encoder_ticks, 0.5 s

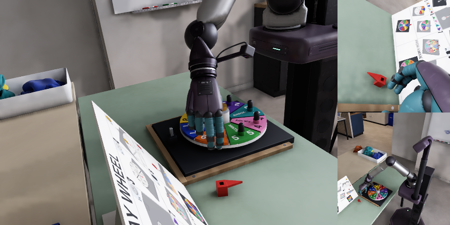R joints -40 47 -17 94 81 32 -102, 517 330 103, -1 0 -100, 43 90 -1, 36, tips 15 21 124, 24 72 125, 6 72 125, -10 40 66, -22 40 59. Torso joints 720. Base. Camera 758 813 448, -25 -86 -45, -93 34 -12
1589,2584,1850,3121,2972,2411,885,36,15,21,124,24,72,125,6,72,125,-10,40,66,-22,40,59,720,0,0,2048

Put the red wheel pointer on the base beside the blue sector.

1578,2719,1872,2944,2924,2443,920,36,15,21,125,24,72,126,6,72,125,-10,40,66,-21,40,59,719,0,0,2048
